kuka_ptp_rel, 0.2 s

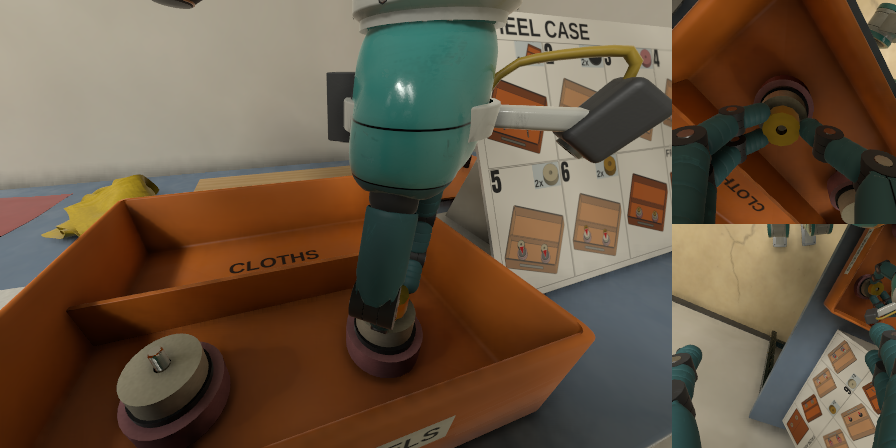R joints 110 52 -49 114 123 -110 7, 293 -83 343, 0 0 -100, 0 100 0, 126, tips 0 -75 146, 12 74 147, -12 74 147. L joints 81 57 -70 138 -97 90 -60, 290 129 73, 4 2 -100, -92 -38 -4, 22, tips 0 20 145, 12 -19 146, -12 -19 147. Torso joints 482. Base. Head 45 30. Camera 172 64 202, 61 61 -50, 71 -71 0

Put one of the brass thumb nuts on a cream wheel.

L: PTP_REL {A1 0.35, A2 0.19, A3 -0.48, A4 0.45, A5 -0.50, A6 -0.36, A7 -17.00}
L: GRIP(6.8)
